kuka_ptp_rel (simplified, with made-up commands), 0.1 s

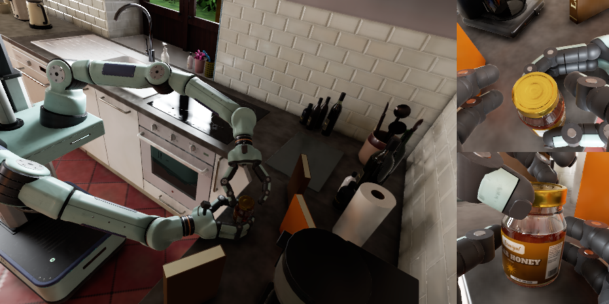R joints 1 92 30 38 68 35 -59, 930 159 858, 62 79 -5, 79 -62 0, 55, tips 0 -40 176, 15 38 178, -15 38 178. L joints 17 70 28 36 -6 59 -15, 929 164 924, 50 -69 -53, -86 -49 -16, 68, tips 0 46 177, 15 -45 178, -15 -45 178. Torso joints 442. Camera 1058 -383 1508, -30 74 -60, 87 47 15

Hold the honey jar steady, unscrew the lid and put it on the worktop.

R: PTP_REL {A1 -0.07, A2 0.07, A3 -0.11, A4 -0.21, A5 -0.09, A6 0.08, A7 0.20}
R: GRIP(40.4)
L: PTP_REL {A1 -0.07, A2 0.11, A3 -0.06, A4 -0.24, A5 -0.03, A6 0.14, A7 -0.02}
